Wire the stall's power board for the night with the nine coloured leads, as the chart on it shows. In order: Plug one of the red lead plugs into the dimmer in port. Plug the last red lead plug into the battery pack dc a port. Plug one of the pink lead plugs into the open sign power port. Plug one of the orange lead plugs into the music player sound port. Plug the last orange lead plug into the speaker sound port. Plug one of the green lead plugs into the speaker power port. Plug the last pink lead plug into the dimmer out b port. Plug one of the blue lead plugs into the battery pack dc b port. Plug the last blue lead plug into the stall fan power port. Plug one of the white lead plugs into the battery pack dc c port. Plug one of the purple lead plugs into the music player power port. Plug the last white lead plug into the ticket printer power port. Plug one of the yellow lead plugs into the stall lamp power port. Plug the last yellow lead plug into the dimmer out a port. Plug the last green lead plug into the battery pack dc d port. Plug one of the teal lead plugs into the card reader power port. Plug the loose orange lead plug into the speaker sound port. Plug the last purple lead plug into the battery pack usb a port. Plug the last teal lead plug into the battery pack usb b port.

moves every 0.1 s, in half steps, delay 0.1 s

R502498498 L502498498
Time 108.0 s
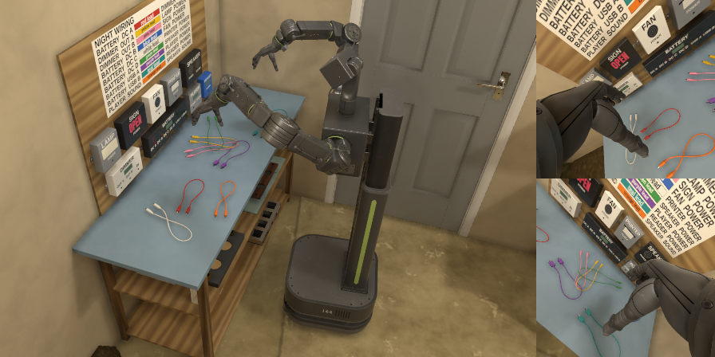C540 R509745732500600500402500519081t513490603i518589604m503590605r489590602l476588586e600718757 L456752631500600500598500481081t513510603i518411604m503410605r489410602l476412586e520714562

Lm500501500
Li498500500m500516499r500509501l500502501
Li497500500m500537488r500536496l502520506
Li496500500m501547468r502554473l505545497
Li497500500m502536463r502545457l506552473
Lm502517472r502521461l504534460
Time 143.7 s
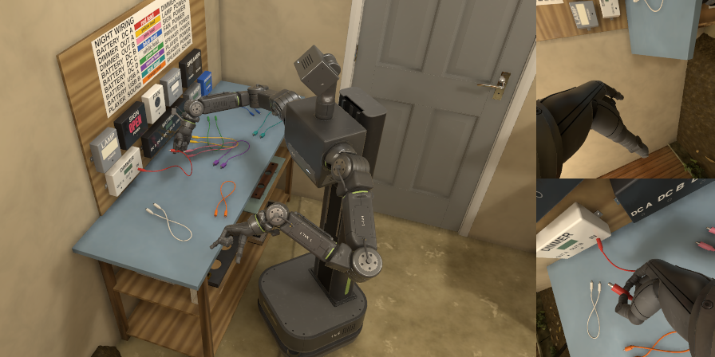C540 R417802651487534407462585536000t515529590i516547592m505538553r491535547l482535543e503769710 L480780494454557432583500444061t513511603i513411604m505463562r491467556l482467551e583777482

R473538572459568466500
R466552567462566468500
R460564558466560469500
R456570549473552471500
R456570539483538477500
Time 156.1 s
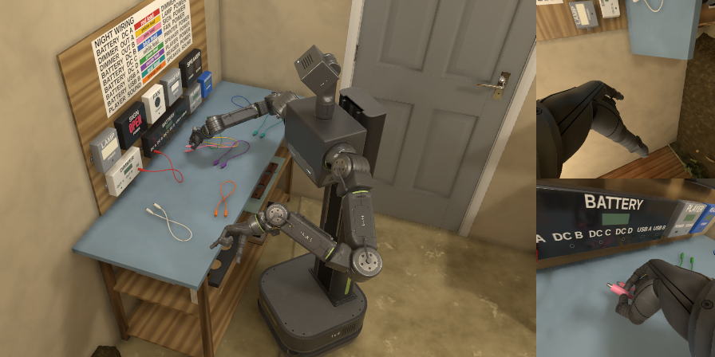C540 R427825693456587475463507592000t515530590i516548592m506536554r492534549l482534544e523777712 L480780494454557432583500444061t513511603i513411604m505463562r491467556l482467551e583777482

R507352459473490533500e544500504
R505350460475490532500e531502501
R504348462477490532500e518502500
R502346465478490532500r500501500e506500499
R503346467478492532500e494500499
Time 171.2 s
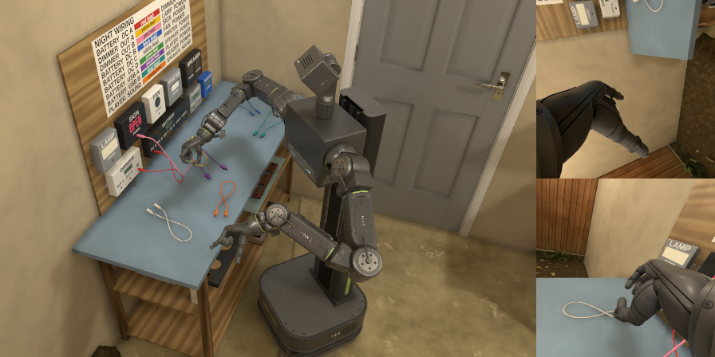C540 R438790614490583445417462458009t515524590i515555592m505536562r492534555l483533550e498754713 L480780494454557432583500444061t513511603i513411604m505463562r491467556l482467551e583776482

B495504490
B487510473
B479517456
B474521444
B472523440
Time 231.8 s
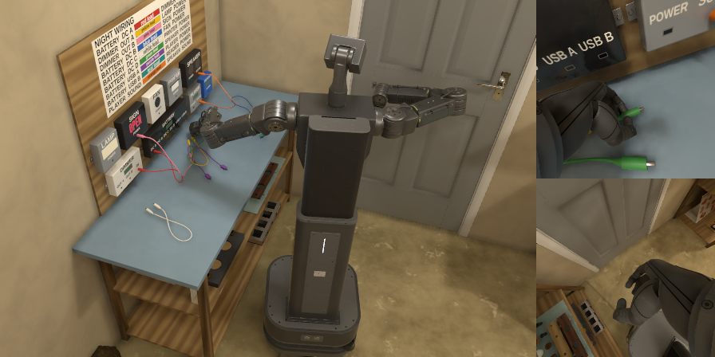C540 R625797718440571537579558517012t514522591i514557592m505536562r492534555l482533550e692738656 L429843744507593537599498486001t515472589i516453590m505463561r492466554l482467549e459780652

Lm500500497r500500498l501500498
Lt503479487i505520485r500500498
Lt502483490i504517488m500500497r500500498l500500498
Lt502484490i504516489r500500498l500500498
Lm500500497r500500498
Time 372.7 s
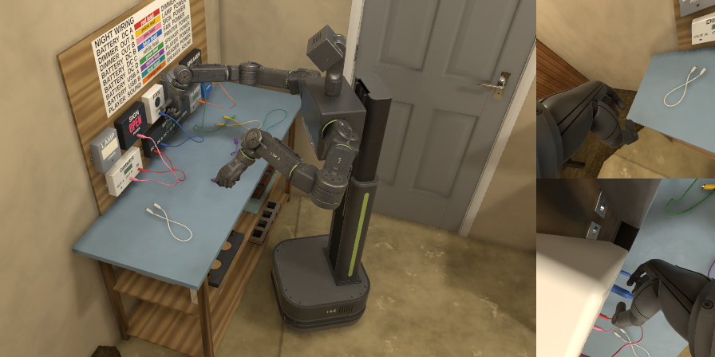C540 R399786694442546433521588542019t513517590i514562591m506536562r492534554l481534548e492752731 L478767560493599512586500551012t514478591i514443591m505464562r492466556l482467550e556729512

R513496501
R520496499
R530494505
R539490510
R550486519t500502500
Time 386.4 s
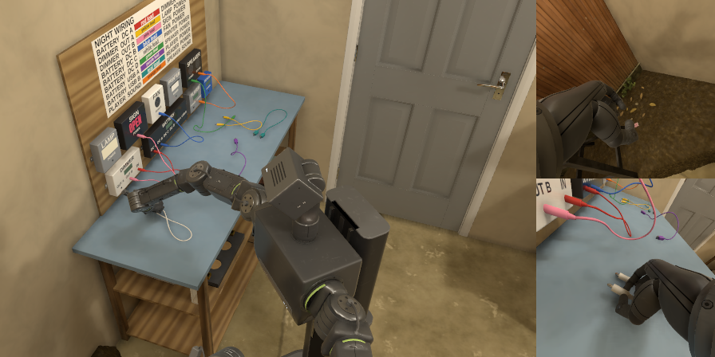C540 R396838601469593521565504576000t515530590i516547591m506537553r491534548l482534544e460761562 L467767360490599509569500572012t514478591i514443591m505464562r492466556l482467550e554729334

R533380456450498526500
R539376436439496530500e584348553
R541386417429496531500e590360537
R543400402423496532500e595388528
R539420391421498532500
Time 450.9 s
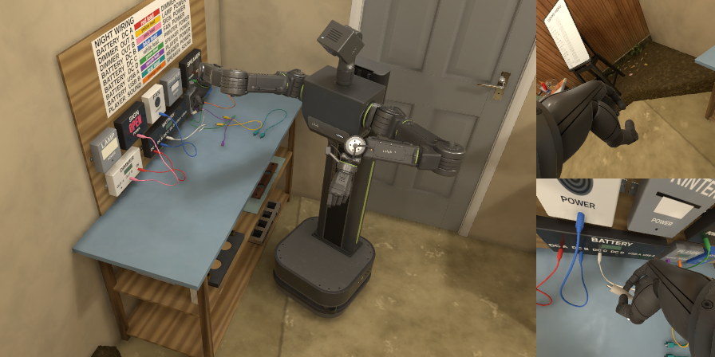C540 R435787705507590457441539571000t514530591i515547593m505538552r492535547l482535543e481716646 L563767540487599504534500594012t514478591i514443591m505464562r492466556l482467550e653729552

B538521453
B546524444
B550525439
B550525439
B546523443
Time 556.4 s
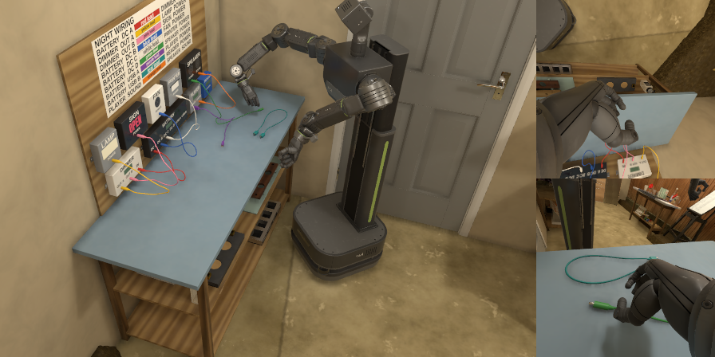C540 R500831797534593515538501407010t514523590i514556592m505537563r492534555l483533550e531748825 L523785615414519453484402491012t514478591i514443591m505464562r492466556l482467550e601705605

hold
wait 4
R502498498
hold
hold
R506506501
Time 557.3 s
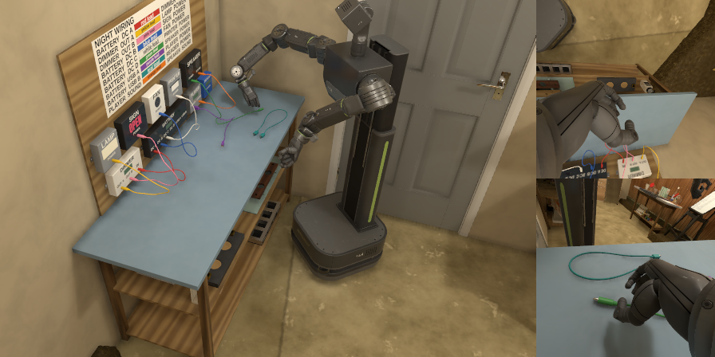C540 R500832798534593516538502407010t514523590i514556592m505537563r492534555l483533550e531748825 L523785615414519453484402491012t514478591i514443591m505464562r492466556l482467550e601705605

R511516504
R516532509
R519542512
R519544510
R512538508
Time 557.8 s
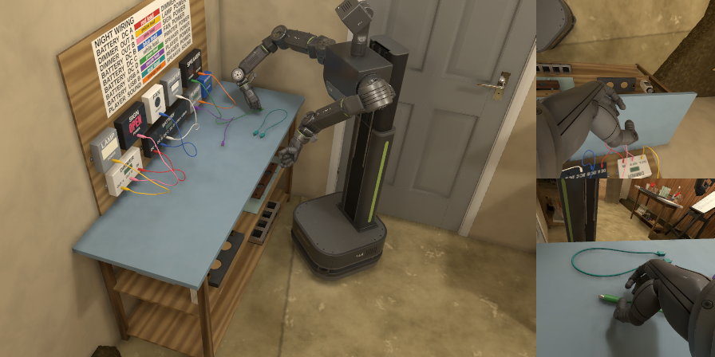C540 R503838799534593516538501407010t514523590i514556592m505537563r492534555l483533550e531750825 L523785615414519453484402491012t514478591i514443591m505464562r492466556l482467550e601705605

R507526503
R504518499
hold
hold
hold
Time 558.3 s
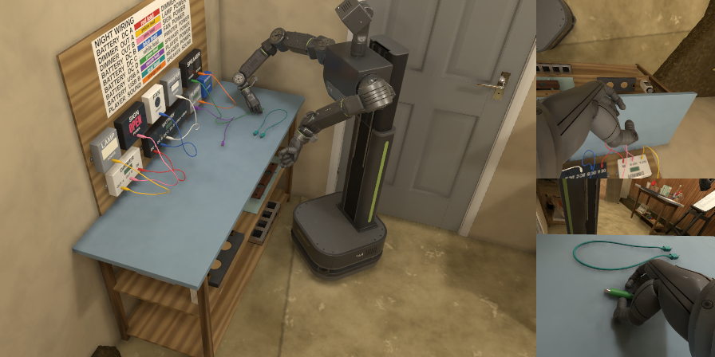C540 R504843800534593516538502407010t514523590i514556592m505537563r492534555l483533550e529752823 L523785615414519453484402491012t514478591i514443591m505464562r492466556l482467550e601705605

R502498500t500503500i500497500
Rt500505500i500495500
Ri501495500
Ri501495500
Ri501495500
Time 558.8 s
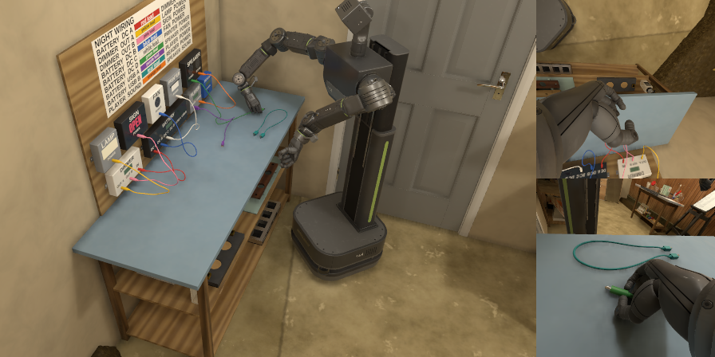C540 R504843800534593516538502407004t514528590i515551592m505536563r492534555l483533550e529752823 L523785615414519453484402491012t514478591i514443591m505464562r492466556l482467550e601705605

Rt500501500i500495500
Rt501502498i501495497m500500499
Rt502513493i503486491m500500498r500500498l500500498
Rt503522486i505479484m500500497
Rt503524484i505478483m500500497r500500497
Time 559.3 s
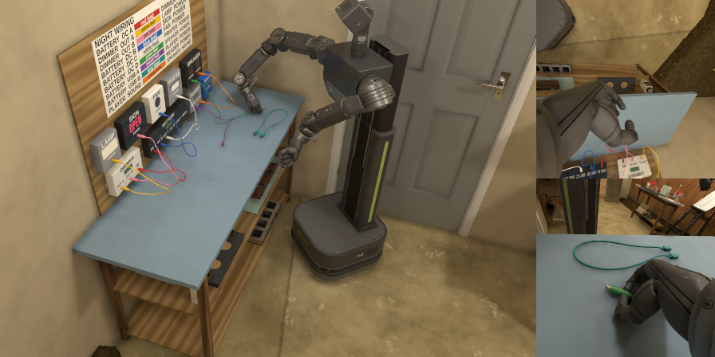C540 R504843800534593516538502407001t515528590i516547591m505536561r492534554l482533549e529752823 L523785615414519453484402491012t514478591i514443591m505464562r492466556l482467550e601705605

Rm500500497l501500498
Rm500500497r500500498
Ri505478482r500500498l501500498
Rm500500497r500500498l500500498
hold
Rt503523483m500500498r500500498l500500498
Rm500500498r500500498
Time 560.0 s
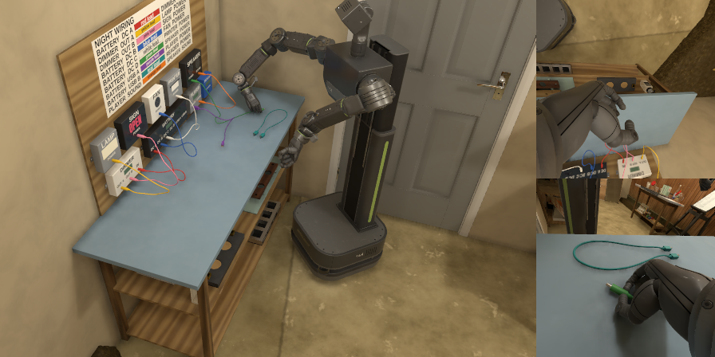C540 R504843800534593516538502407000t515529590i516547592m505537555r492534550l483533545e529752823 L523785615414519453484402491012t514478591i514443591m505464562r492466556l482467550e601705605

R502496500
R502492500
R503484495500502500500m500501499r499501499l500501499
R504474491
R507464478500504500500
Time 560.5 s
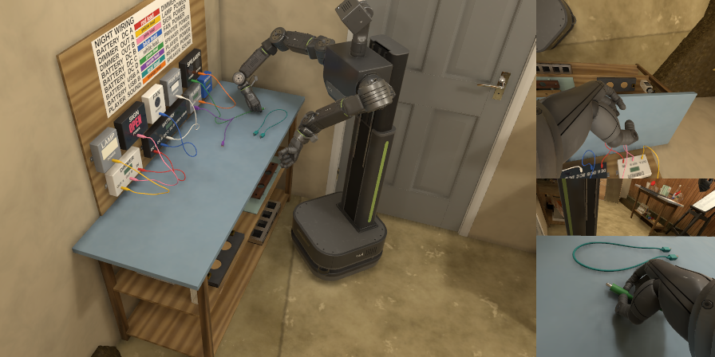C540 R504842800534593515537502407000t515529590i516547592m505537553r492534548l482533544e530752824 L523785615414519453484402491012t514478591i514443591m505464562r492466556l482467550e601705605

R510456461500508500500
R513450442500512500500i506478481r500501499l500501500
R516448425500514500500
R516446410500516500500
R513446403500520500500
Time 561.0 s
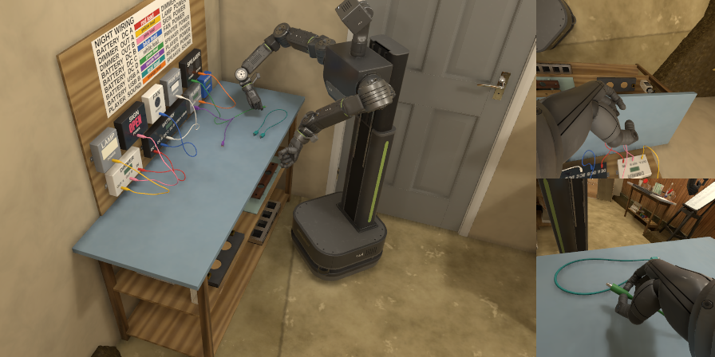C540 R505832789535593514531502405000t515530590i515547592m505538553r491535547l482535543e534748827 L523785615414519453484402491012t514478591i514443591m505464562r492466556l482467550e601705605

R506444400500524498500
R498444400498526498500
R488440402500528498500
R481438408503530497500e478488486
R477434415511532493500
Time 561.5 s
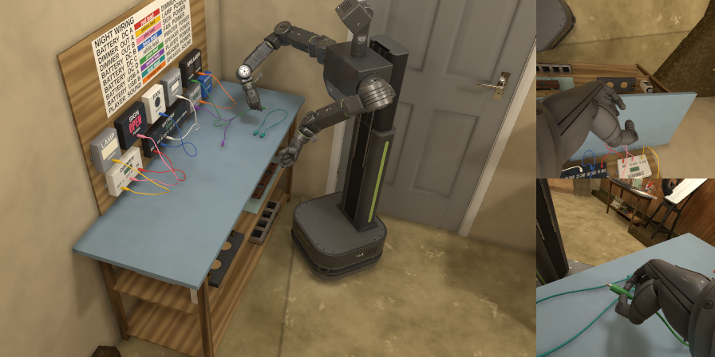C540 R505820768537592508514503401000t515530590i515547592m505538553r491535547l482535543e534746828 L523785615414519453484402491012t514478591i514443591m505464562r492466556l482467550e601705605

R470432425520536487500
R465428436526540480500
R457426448531546472500
R450430460531552466500
R444436470530558462500
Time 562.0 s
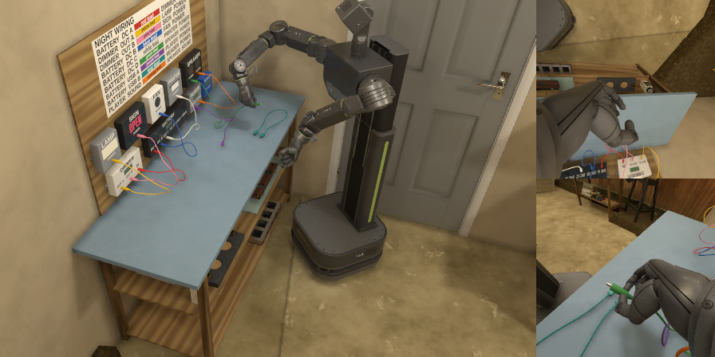C540 R497806754552585510487520403000t516530590i515547592m505538553r491535547l482535543e527743822 L523785615414519453484402491012t514478591i514443591m505464562r492466556l482467550e601705605

R440446479526564461500e465482465
R438460488520570461500e475488473
R438476498511572460500e484494483
R438490508506574462500e492502492
R440500516504576464500e498504498
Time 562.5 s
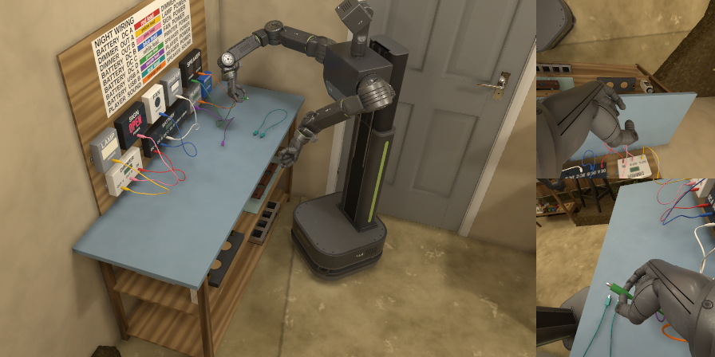C540 R485796750575565490453542422000t516530590i515547592m505538553r491535547l482535543e521740816 L523785615414519453484402491012t514478591i514443591m505464562r492466556l482467550e601705605

R443508521505576466500
R450514524504570470500
R460516521502562475500
R469512517502550481500
R480508513501536485500
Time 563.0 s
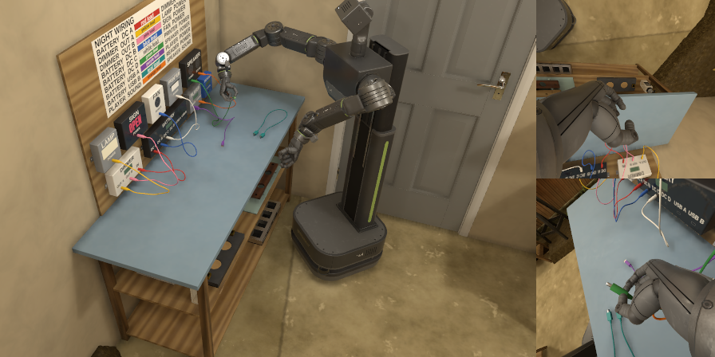C540 R473798753574548452433557453000t516530590i515547592m505538553r491535547l482535543e521742816 L523785615414519453484402491012t514478591i514443591m505464562r492466556l482467550e602705605

R490506509502522491500
hold
hold
R502498500500502500500
hold
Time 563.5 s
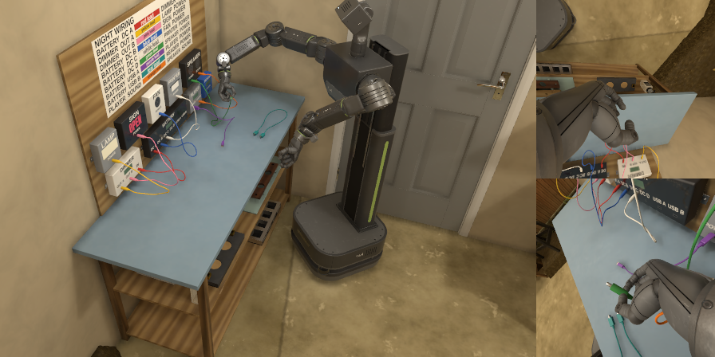C540 R471799754569544443430561463000t516530590i515547592m505538553r491535547l482535543e522742817 L523785615414519453484402491012t514478591i514443591m505464562r492466556l482467550e602705605

hold
B501500501
B506503510
B515509526
B525516543
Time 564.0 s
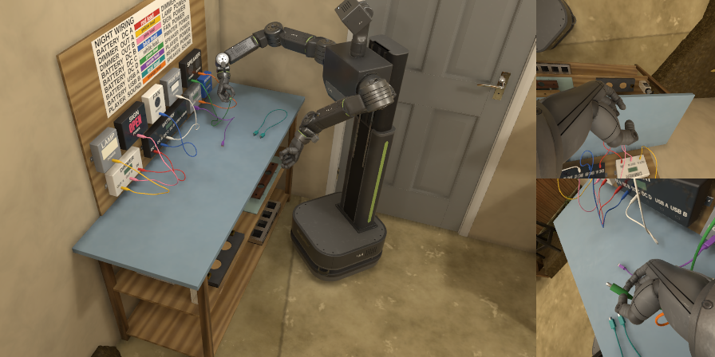C540 R469799751570544444431561461000t516530590i515547592m505538553r491535547l482535543e521742816 L524784612415518451484402491012t514478591i514443591m505464562r492466556l482467550e602705604

B533521556
B536523562
B535522561
B531519553
B523514540
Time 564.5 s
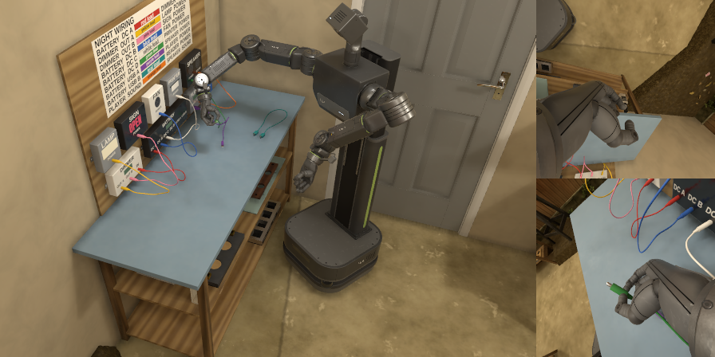C540 R456799699581544460441562448000t516530590i515547592m505538553r491535547l482535543e494742777 L539786575427519434486402487012t514478591i514443591m505464562r492466556l482467550e617705586

B513508523
hold
hold
hold
hold
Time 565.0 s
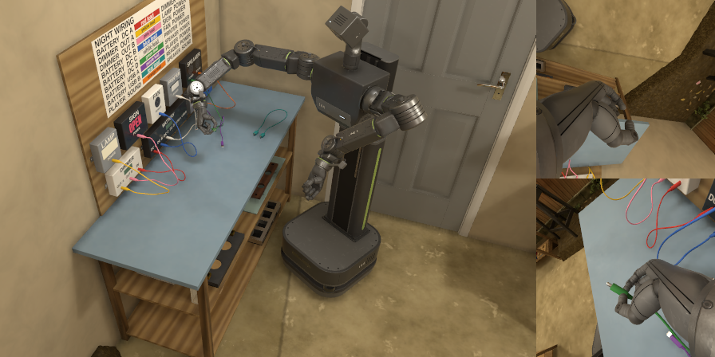C540 R455799686583544465444561445000t516530590i515547592m505538553r491535547l482535543e487742762 L546784568431518430487402487012t514478591i514443591m505464562r492466556l482467550e624705581

hold
hold
hold
hold
hold
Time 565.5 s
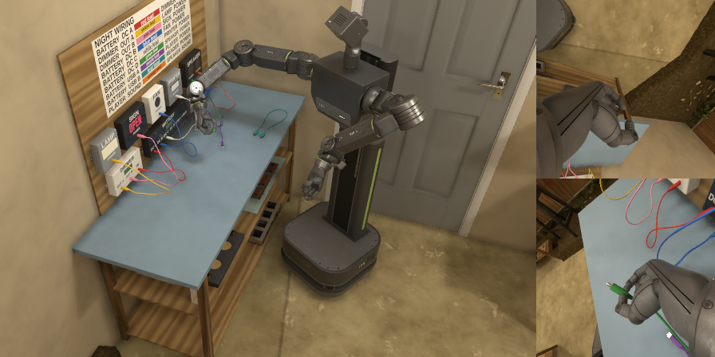C540 R455799686583544465444561445000t516530590i515547592m505538553r491535547l482535543e486742761 L545785567431519430487402487012t514478591i514443591m505464562r492466556l482467550e623705581

hold
hold
R498500502502508498500
R491504506503518495500
R480510511506536488500
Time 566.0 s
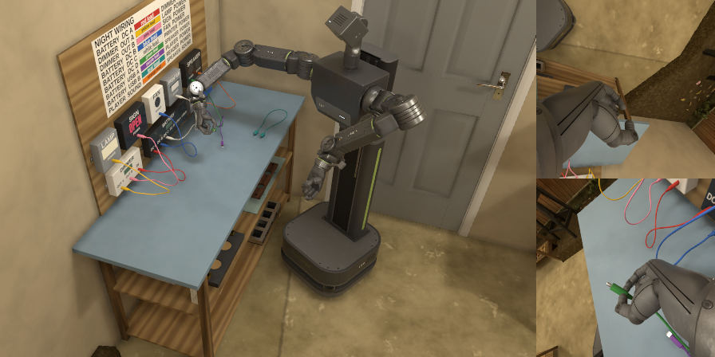C540 R455799686582544463443562446000t516530590i515547592m505538553r491535547l482535543e487742762 L545785567431519430487402487012t514478591i514443591m505464562r492466556l482467550e623705581

R471514517507550484500
R462518523508566480500
R459520526507574476500
R457522528506578472500
R460522530504580470500t502522484i506477480r500501500l500501499
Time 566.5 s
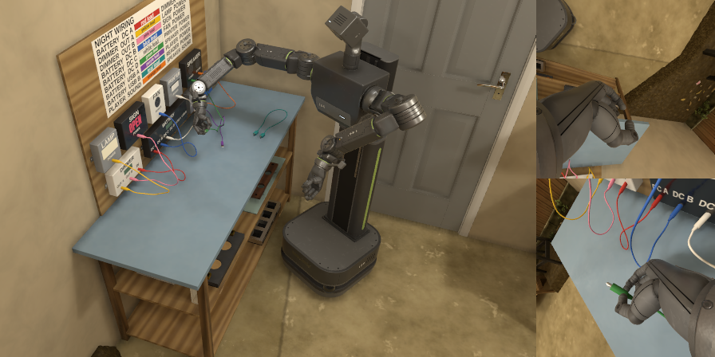C540 R447802689566535434436573475000t516530590i515547592m505538553r491535547l482535543e489743767 L545785567431519430487402487012t514478591i514443591m505464562r492466556l482467550e623705581

R460522532502580471500
R462522531499580469500
R464522531497578468500
R466524532494578466500
R468524532494576466500
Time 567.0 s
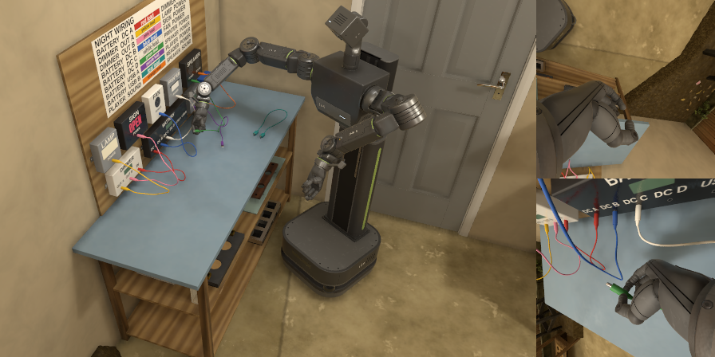C540 R437807695525524406451586509000t515530590i515547592m505538553r492536547l482536542e493744773 L545785567431519430487402487012t514478591i514443591m505464562r492466556l482467550e623705581

R468524532492574467500
R470524529490572467500
R472524529491570469500
R472524529491568469500
R472526529489564472500
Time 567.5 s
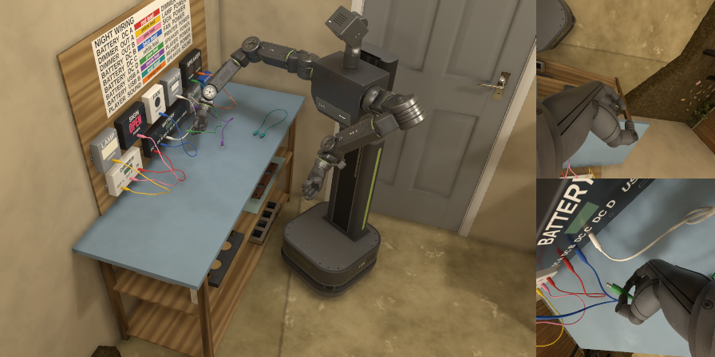C540 R428813701478518404482596522000t515530590i515547592m505538553r492536547l482536542e496744776 L545785567431519430487402487012t514478591i514443591m505464562r492466556l482467550e623705581

R466528530490558474500t503524483i506476481
R462532533489552478500
R461536536490542484500
R461538536493534487500
R468532530494524491500
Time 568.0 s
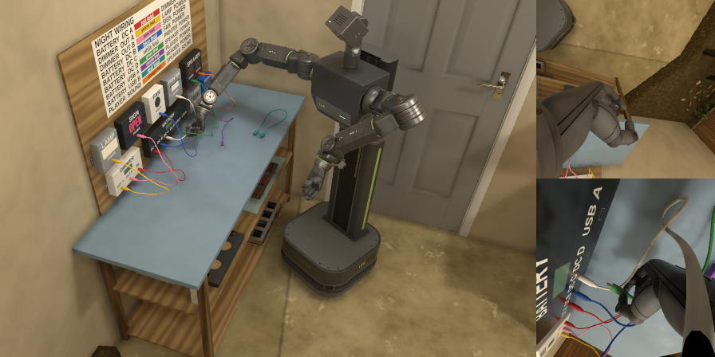C540 R419819709446517417506599516000t515530590i515547592m505538553r492536547l482536542e494745774 L545785567431519430487402487012t514478591i514443591m505464562r492466556l482467550e623705581

R476522522497516495500
R489512513498510498500
R495504507
R500500502500502500500
hold
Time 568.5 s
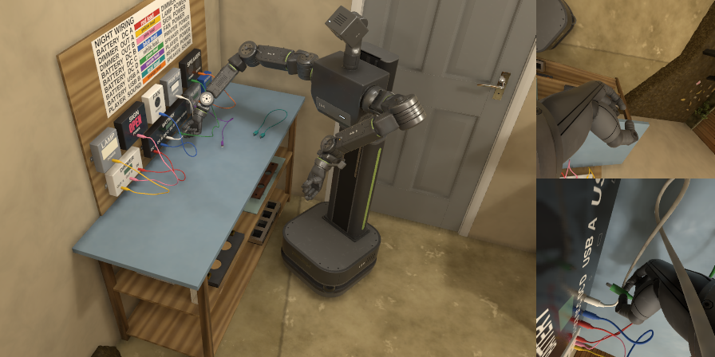C540 R415823713439517422511599513000t515530590i515547592m505538553r492536547l482536542e493748771 L545785567431519430487402487012t514478591i514443591m505464562r492466556l482467550e623705581

hold
hold
R497496503
R491494504498500500500
R485492506
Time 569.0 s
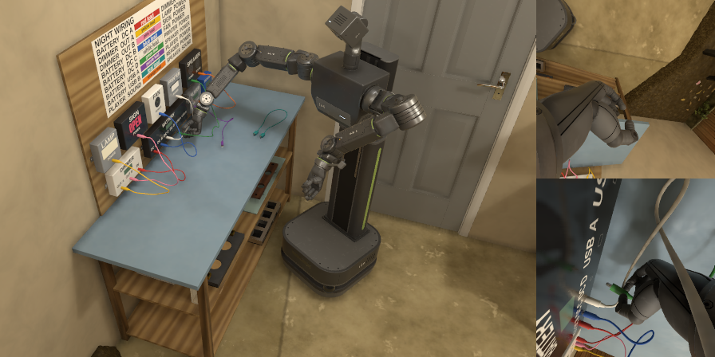C540 R415823713439517422511599513000t515530590i515547592m505538553r492536547l482536542e492748771 L545785567431519430487402487012t514478591i514443591m505464562r492466556l482467550e623705581

R483490506496500501500
R483494506
R481494508
R485498507
R489498505e499512494
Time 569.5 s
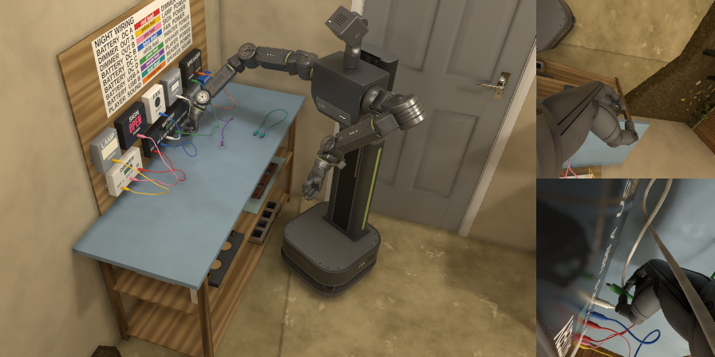C540 R410822714439515422511599511000t515530590i515547592m505538553r492536547l482536542e492749770 L545785567431519430487402487012t514478591i514443591m505464562r492466556l482467550e623705581

R492500502502500502500e499512494
R496500499e499508494
R498496502500500500500e502506500
R501494506496502501500e503510505
R499498506498500500500
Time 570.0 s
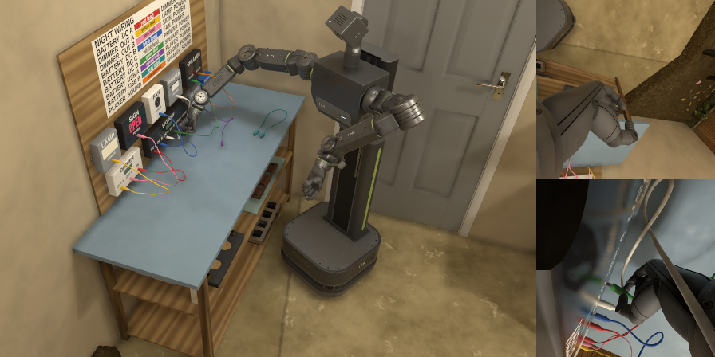C540 R409822715439516422511599511000t515530590i515547592m505538553r492536547l482536542e492751769 L545785567431519430487402487012t514478591i514443591m505464562r492466556l482467550e623705581

R497500505504500499500
R491502506
R489502507
R485500507
R483498508
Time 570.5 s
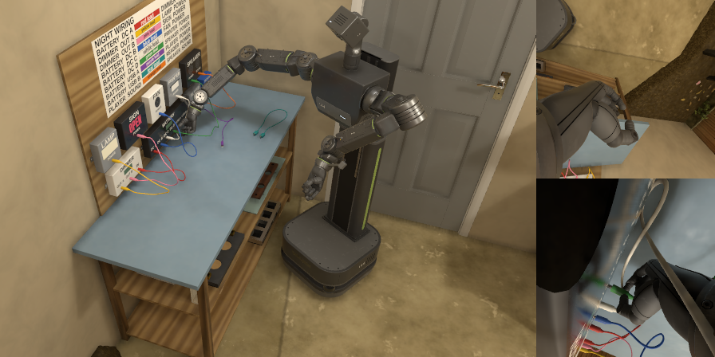C540 R408823715440517422511599513000t513530590i515547592m505538553r492536547l482536542e492752769 L545785567431519430487402487012t514478591i514443591m505464562r492466556l482467550e623705581

R483498508
R482498510
hold
R487498507
R495498503
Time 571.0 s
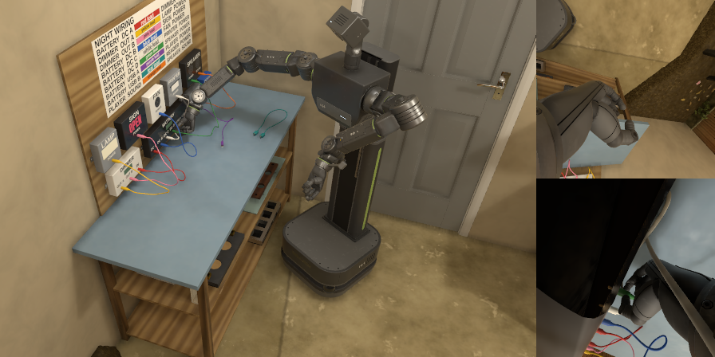C540 R406823716439517422511599513000t511530590i515547593m505538553r492536547l482536542e491753768 L546785567431519430487402487012t514478591i514443591m505464562r492466556l482467550e623705581

R502498500
R506498499
R508498498
R508498498502500500500
hold
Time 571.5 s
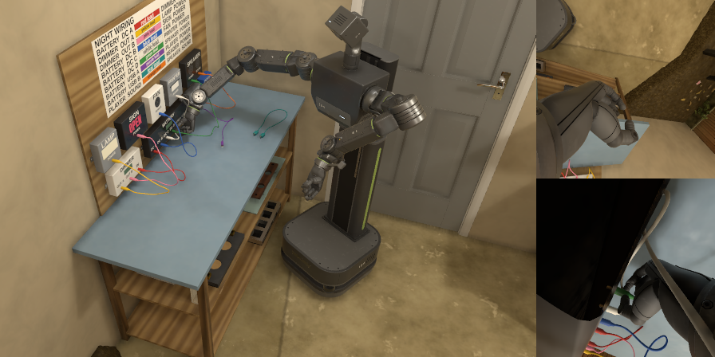C540 R406823716439517423511599513000t512530590i515547593m505538553r492536547l482536542e491753768 L545785567431519430487402487012t514478591i514443591m505464562r492466556l482467550e623705581

hold
hold
hold
R504496499
hold
hold
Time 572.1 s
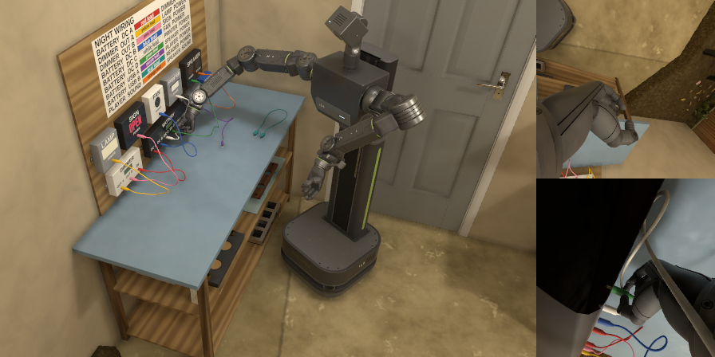C540 R407823716439518423512598514000t513530590i515547593m505538553r492536547l482536542e491752768 L545785568431519430487402487012t514478591i514443591m505464562r492466556l482467550e623705581

R504498499
Rt506523484i506477481l500500501
Rt504513492i503488490m500499503r500499502l500500502
Rt502498499i500505497m500500505r500499503l501497504
Rt501488501i499514499m500498507r500498507l501498506
Rt500488501i498516500m500500504l500499503
